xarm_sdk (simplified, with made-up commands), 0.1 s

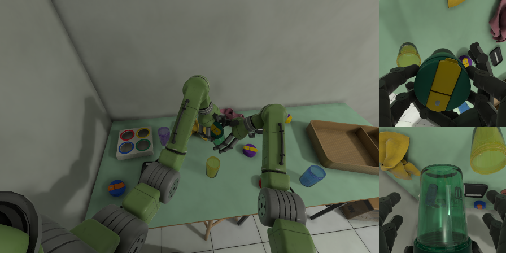R 612 -52 221, 11 68 -72, -98 -4 -18, 118, tips 18 -66 147, 18 68 147, -18 67 147, -18 -69 147. L 603 -28 272, 18 -32 -93, 80 -50 33, 60, tips 19 37 146, 18 -39 146, -18 -37 146, -18 36 146. Base. Camera 114 11 803, 68 10 -73, 14 -99 0
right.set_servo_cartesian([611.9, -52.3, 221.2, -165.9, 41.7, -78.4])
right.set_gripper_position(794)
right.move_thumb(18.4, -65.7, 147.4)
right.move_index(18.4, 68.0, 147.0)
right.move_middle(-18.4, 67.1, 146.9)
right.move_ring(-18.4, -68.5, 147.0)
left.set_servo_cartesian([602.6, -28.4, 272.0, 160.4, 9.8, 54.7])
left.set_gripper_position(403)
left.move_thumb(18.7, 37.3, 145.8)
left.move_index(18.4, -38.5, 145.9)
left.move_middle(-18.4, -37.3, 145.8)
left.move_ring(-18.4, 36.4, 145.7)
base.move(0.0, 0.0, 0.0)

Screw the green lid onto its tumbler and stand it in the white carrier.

right.set_servo_cartesian([607.6, -79.3, 244.7, -166.3, 40.5, -78.9])
right.set_gripper_position(689)
right.move_thumb(18.4, -58.7, 147.3)
right.move_index(18.4, 57.0, 147.0)
right.move_middle(-18.4, 56.2, 146.9)
right.move_ring(-18.4, -57.4, 147.0)
left.set_servo_cartesian([602.6, -28.3, 272.2, 160.4, 9.8, 55.0])
left.set_gripper_position(303)
left.move_thumb(17.4, 0.2, 132.7)
left.move_index(24.4, 14.4, 120.9)
left.move_middle(-12.4, 13.7, 122.8)
left.move_ring(-11.4, -13.6, 123.7)
base.move(0.1, -0.1, 0.0)
